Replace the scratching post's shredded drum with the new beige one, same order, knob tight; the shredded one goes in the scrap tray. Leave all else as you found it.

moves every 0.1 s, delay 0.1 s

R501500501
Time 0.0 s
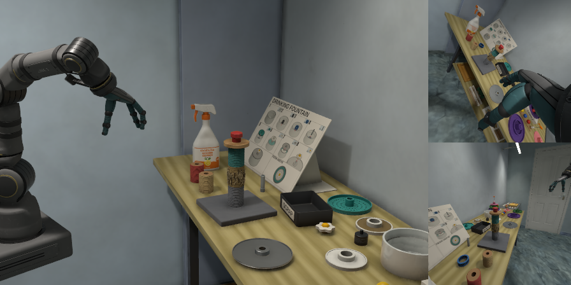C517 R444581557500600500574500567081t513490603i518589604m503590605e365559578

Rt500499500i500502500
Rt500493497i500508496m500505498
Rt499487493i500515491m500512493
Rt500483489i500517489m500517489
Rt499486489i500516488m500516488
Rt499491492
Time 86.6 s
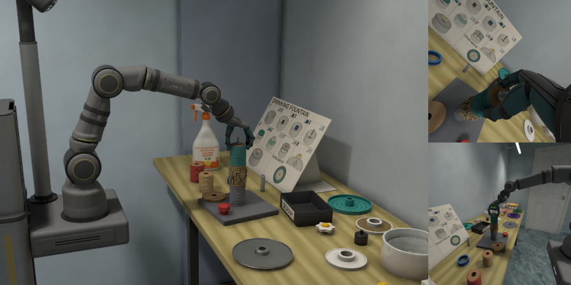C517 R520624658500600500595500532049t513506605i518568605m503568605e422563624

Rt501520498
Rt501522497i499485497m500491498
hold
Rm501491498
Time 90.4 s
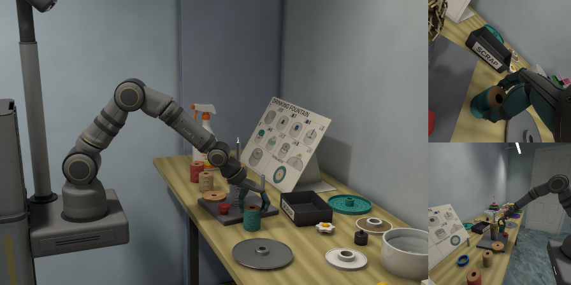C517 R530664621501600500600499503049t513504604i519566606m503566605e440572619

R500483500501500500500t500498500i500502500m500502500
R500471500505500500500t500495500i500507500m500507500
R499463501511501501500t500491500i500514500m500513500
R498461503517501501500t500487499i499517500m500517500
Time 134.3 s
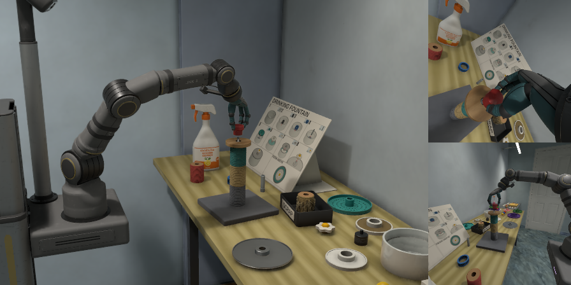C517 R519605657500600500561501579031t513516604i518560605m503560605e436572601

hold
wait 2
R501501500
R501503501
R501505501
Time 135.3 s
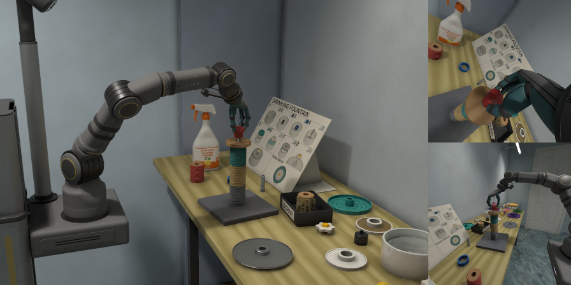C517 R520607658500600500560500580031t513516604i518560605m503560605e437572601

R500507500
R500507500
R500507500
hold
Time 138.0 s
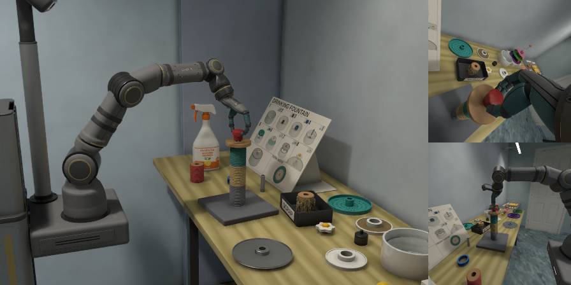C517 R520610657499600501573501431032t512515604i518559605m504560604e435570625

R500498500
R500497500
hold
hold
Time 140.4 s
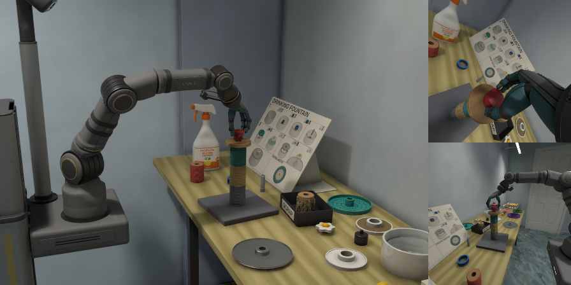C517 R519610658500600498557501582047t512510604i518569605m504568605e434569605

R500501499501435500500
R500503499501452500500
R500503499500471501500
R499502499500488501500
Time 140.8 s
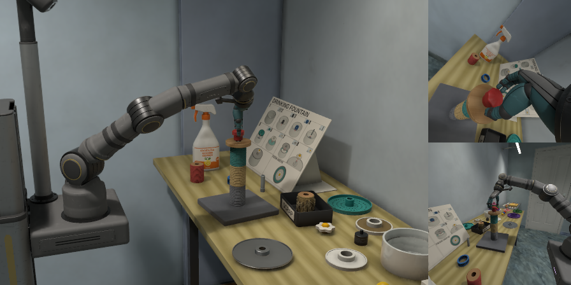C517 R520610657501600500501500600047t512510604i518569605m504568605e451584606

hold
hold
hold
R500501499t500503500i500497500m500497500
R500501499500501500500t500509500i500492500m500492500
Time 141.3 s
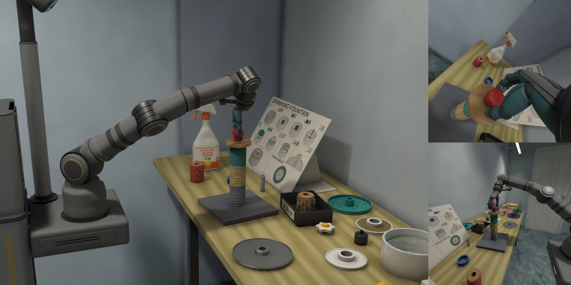C517 R519611657500600500490500599046t512510604i518569605m504568605e454587609

R500500499500508500500t500512500i500488500m500488500
R500499499500518500500t500505500i500494500m500495500
R500498499500535500500t501503499i500499499m500501499
R500499498500550500500t501510498i500495499m500499499e453459477
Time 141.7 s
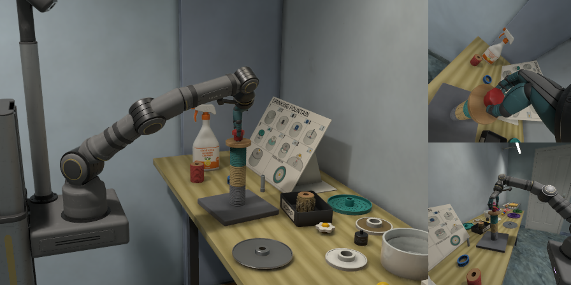C517 R519611657500600500499500600035t512515605i518562606m504562606e452586607

R500499498500562500500t502515496i499492498m500497498
R500500499500567500500t501514497i499491498m500496499
R500500499500569499500t501515497i499488498m500493499
R500500499500569499500m500493499
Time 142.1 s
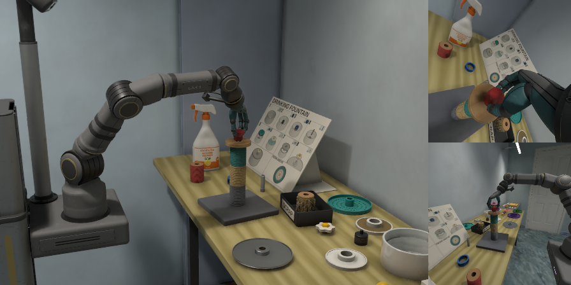C517 R519611657499600499558501581033t512518604i518563605m504563605e438573602

R500499499500569499500
R500499498501569499500t502515497
R500499498501569499500
R500499498500569499500
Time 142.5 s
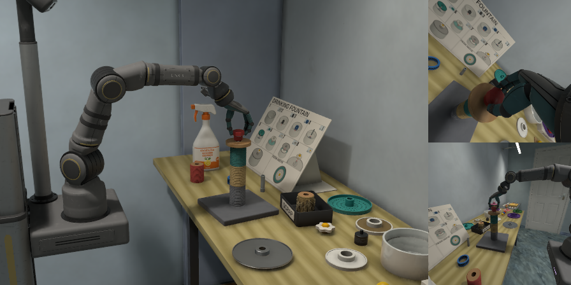C517 R519611657499600500598501522033t513518604i518563605m504562605e425564614

R500499499499569499500
R500499499499570499500
R501499499499570499500
R500499499499567499500
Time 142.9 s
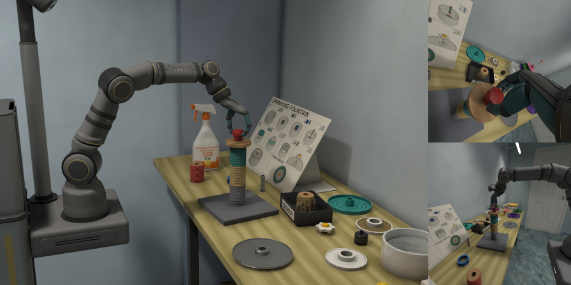C517 R519611657499600501588501452032t514517604i518563605m504562605e429566622

R499500499499549499500
R499500499499529499500
R499500499499512500500t500516496
hold
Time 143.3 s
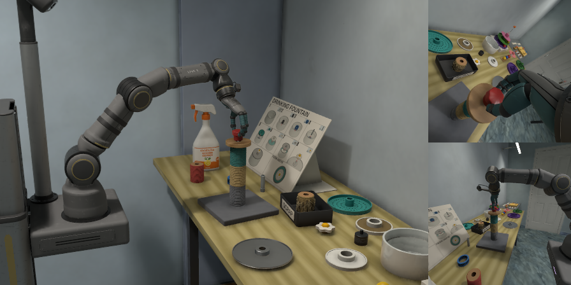C517 R519611657500600500552500415032t513517605i518562605m504561605e440575631

hold
hold
R500499499500492500500t499512498i500492499m500497499e496494490
R500499499500481500500t500504500i500497500m500499500
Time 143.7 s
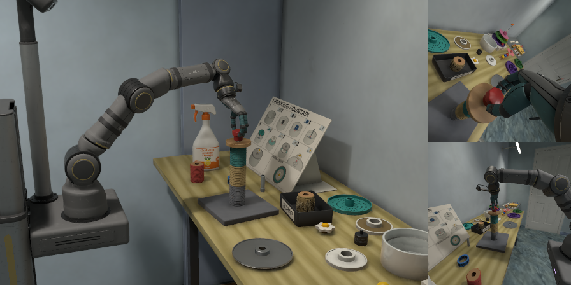C517 R519611657500600500551500414032t513517604i518562605m504561605e441576633

R500499498500464500500t500499500i500501500m500501500
R500500498500448500500t500499500m500501500
R499500499500437500500t500499500i500502500m500502500
R499500499500432500500t499498500i500503500m500503500
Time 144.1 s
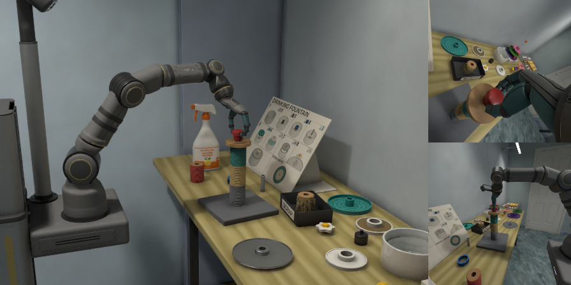C517 R520611657500600500578500437036t514514605i518563606m503562605e436570626

R499500500500430500500t499495500i500506500m500506500
R500499500500430500500t499496500
R501499500500430499500i500503500m500504500
R502499499501430499500e509506467
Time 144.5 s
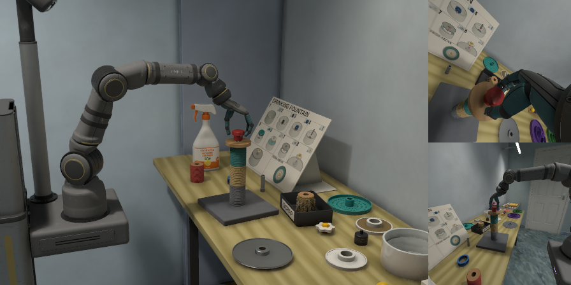C517 R519611657498600499600502505046t513510605i518569606m503568605e425564618

R502499499501430498500
R502498499502430499500
R502497500502430499500
R501497500502430499500
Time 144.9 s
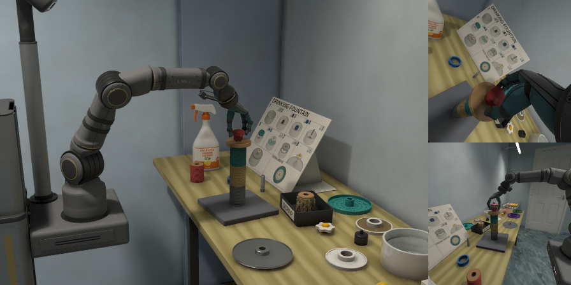C517 R519611657499600498577502564047t513510605i518569606m503569605e430567608

R501498500502430500500
R501499499502433500500
R500502499501451500500
R500503499500471500500
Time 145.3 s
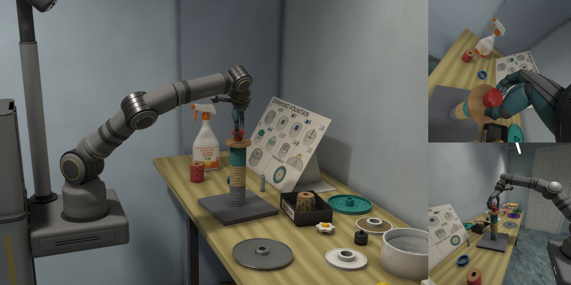C517 R519610657501600500505500600047t513510605i518569606m503569605e448581604

hold
hold
hold
hold
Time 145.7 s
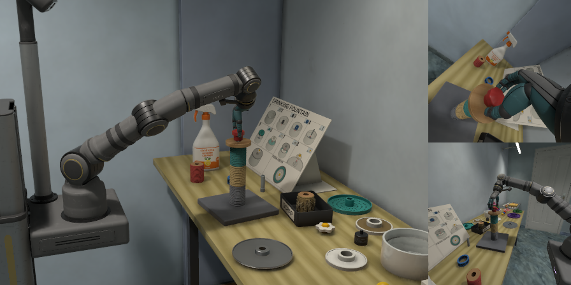C517 R519611657501600500488500599047t513510605i518569606m503569605e454587609

R500501500t500503500i500497500m500497500
R500501500500501500500t500509500i500492500m500491500
R500500500500508500500t500512500i500488500m500488500
R500499499500518500500t500502500i500498500m500499500
R500498499500535500500t500505499i499497499m500500499e469471473
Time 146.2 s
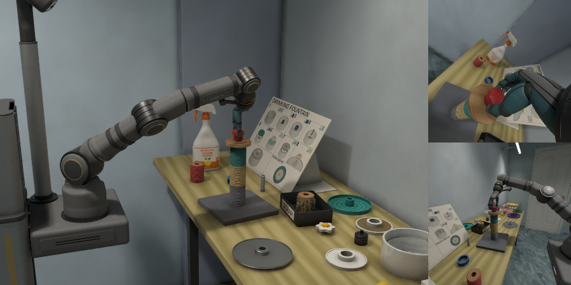C517 R519611657501600500492500600034t513516605i518563606m503562606e454587609

R500499498501550500500t501512497i499493498m500498498
R500499499501561500500t501516496i499490497m500495498
R500499499501567500500t501514497
R500499499501569500500t501515497i499487498m500493499
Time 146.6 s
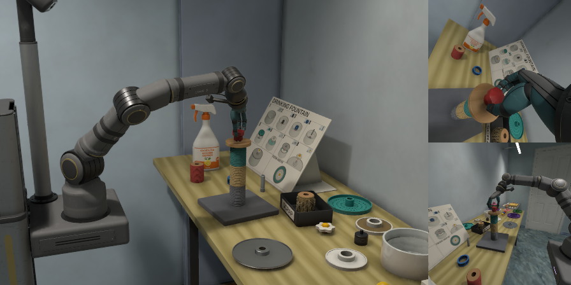C517 R519611657500600499541501591033t513518604i518563605m503563605e443577601

R500499499500569499500
R500499499500569499500
R500499498500569499500
R500499498501569499500
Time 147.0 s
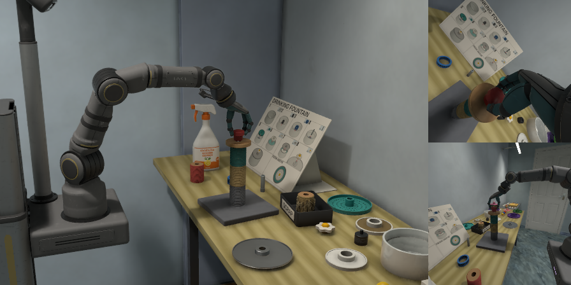C517 R519611657499600499591501541033t513518604i518563606m503562605e427565611

R500499498501569499500
R501499498500569499500
R501499498499570499500
R501499499499570499500
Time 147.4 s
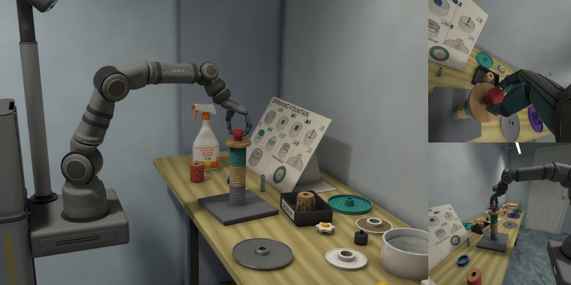C517 R519611657499600501595502470032t514518605i518563606m503562605e426564619

R500499499499567499500
R499499499499549499500t499517496
R499499499499529500500
R499499499499512500500
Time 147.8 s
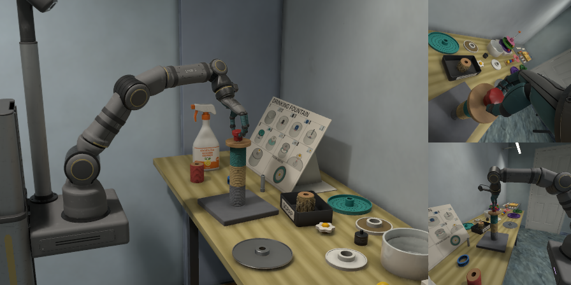C517 R519611657500600501558501418032t513517605i518562606m503561605e438573630

hold
hold
hold
R499499499500491500500t500513497i500492498m501497499
R499499499500481500500t500504500i500497500m500499500e488487484
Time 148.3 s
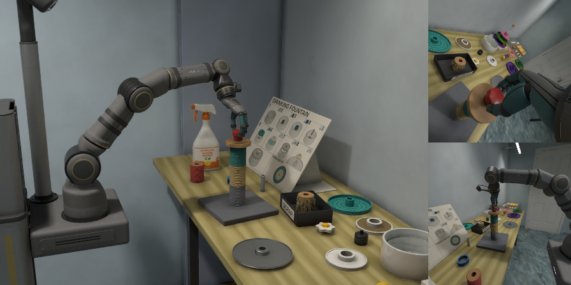C517 R519611657500600500552500415032t513517605i518562606m503561605e441575632

R499499498500464500500t500499500i500501500m500501500
R500499498500450500500t500499500i500501500m500501500
R500499499500439500500t499498500i500502500m500502500
R499500500500433500500t499498500i500502500m500503500
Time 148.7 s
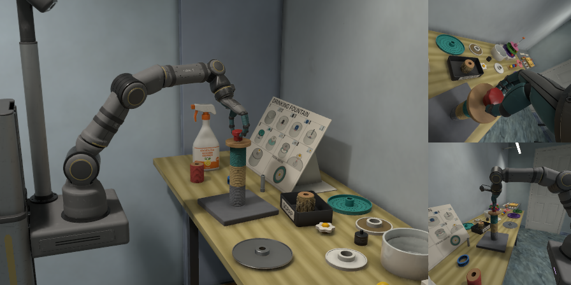C517 R519611657500600500574500432036t514514605i518563606m503562605e435570626

R499500500500431500500t499495500i500505500m500506500
R500500500500430499500i500505500
R501499500500431499500e493497472
R502499500501431499500
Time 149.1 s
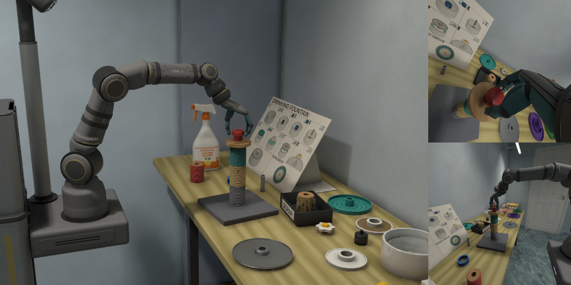C517 R519611657498600499600502496045t513511605i518568606m503567606e425564618

R502498500501431499500
R502498499502430499500t500500499
R501497500502430499500
R501498499502430499500
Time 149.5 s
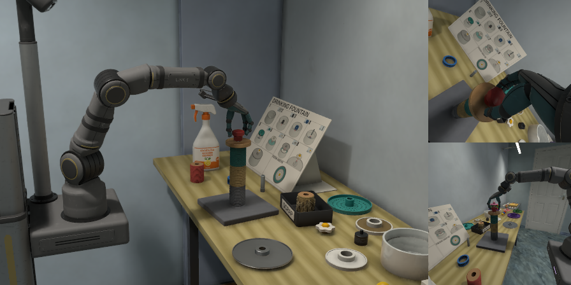C517 R519611657499600498577502563047t513509605i518569606m503569606e430567608

R501498499502431499500
R501500499502435500500i500500499
R501502499501452500500
hold
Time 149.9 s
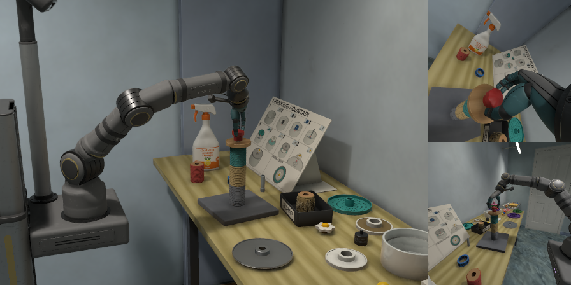C517 R519610657501600499515500599047t513509604i518569606m503569606e447580603

R499502499500488500500
hold
R500499500
hold
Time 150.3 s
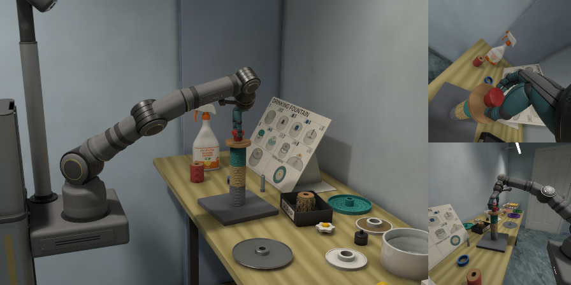C517 R519611657501600500490500600047t513509604i518569605m503569606e454587608

hold
hold
R500500499t500503501i499497501m500497500
R500501499500502500500t500509501i499491501m500491500
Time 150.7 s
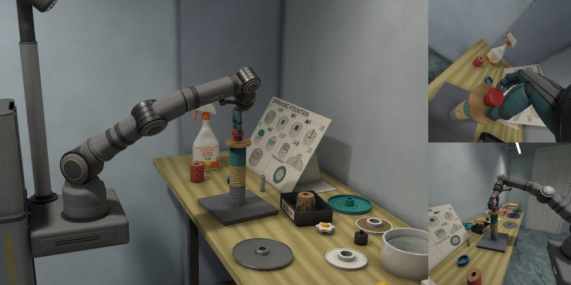C517 R519611657501600500490500599047t513509604i518569605m503569606e454587608

R500500499500508500500t500512500i500488500m500488500
R500499499500518500500t500511500i500494500m500494500
R500498499500535500500t500500499i500497499m500499499
R500499499500550500500t501507498i499493498m500497498e454459480
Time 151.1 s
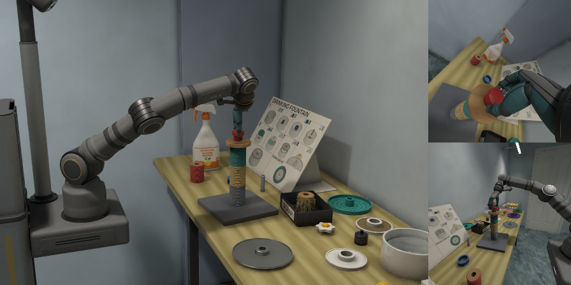C517 R519611657501600500500500600034t513516605i518563606m503562606e452585606

R499499499500562500500t501513497i499489498m501495498
R499500498500567500500t502517496i499487497m501494498
R499500498501569500500
R500500498501569500500
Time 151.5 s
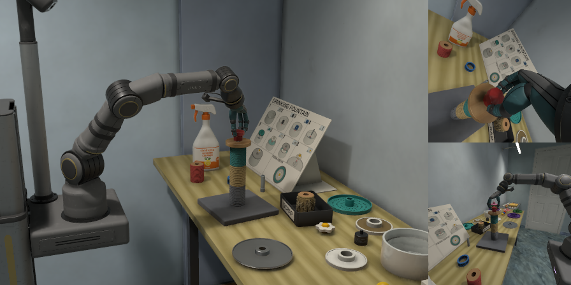C517 R519611657500600499558501582033t512517604i518562606m504561605e437572603

R499499498501569499500
R499499498500569499500t503515497
R499499499500570499500
R500499499500570499500
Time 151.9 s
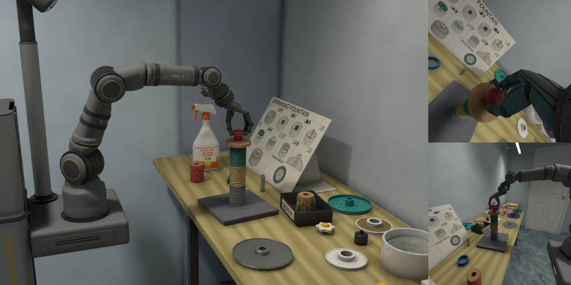C517 R519611657499600499595501531032t513517604i518563605m504561605e424564614

R500499499500570499500
R500499499499570498500
R500499499499570499500
R500499500499567499500
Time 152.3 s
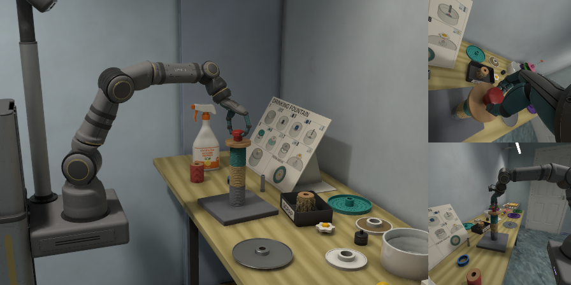C517 R519611657499600501588502452032t514517604i518562605m504561605e429566622

R500499500499549499500
R499499500499529499500
hold
R500499499
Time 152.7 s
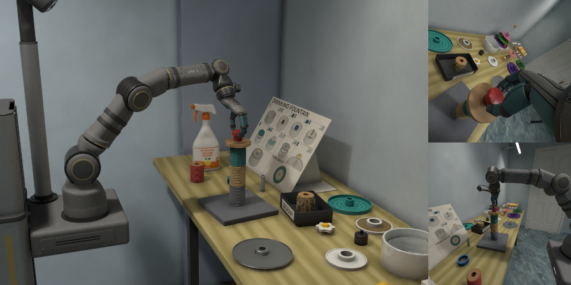C517 R519611657500600500552500415032t513516604i518562605m504560605e440574631

hold
hold
R500499499500492500500t500512497i500491498m500497499e497495492
R500499499500482500500t500504500i500497500m500499500
R500499499500464500500t500499500i500501500m500501500
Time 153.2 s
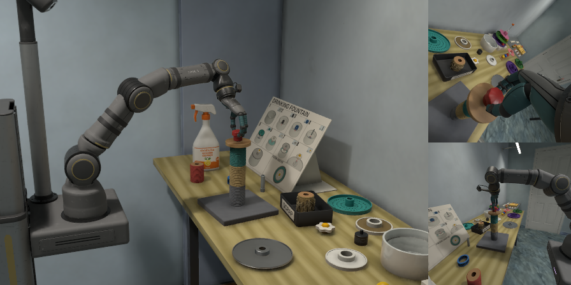C517 R519611657500600500552500415033t514516604i518562605m504560605e440575632

R500499499500449500500t500499500i500501500
R500499499500438500500t500499500i500502500m500502500
R500500499500433500500t500498500i500502500m500503500
R500500500500432499500t500495500i500505500m500506500
